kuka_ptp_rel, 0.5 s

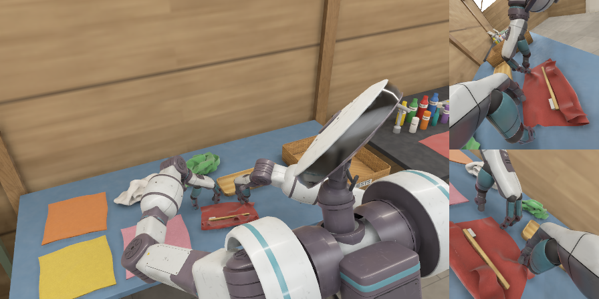R joints 65 33 -54 102 27 -76 46, 756 -78 839, -1 0 -100, 99 13 -1, 0, tips 19 70 145, 30 60 152, 5 62 153. L joints 77 26 -52 68 84 -75 -60, 815 80 840, 0 0 -100, -6 100 0, 70, tips 21 -13 153, 30 -103 155, 6 -103 155. Torso joints 481. Base. Camera -342 420 1898, 78 -30 -55, -38 -92 -4

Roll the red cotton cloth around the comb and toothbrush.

R: PTP_REL {A1 0.01, A2 -0.02, A3 -0.02, A4 0.05, A5 -0.04, A6 -0.06, A7 0.03}
L: PTP_REL {A1 1.68, A2 -3.02, A3 -0.72, A4 -5.71, A5 2.80, A6 -5.29, A7 -11.59}
L: GRIP(69.5)
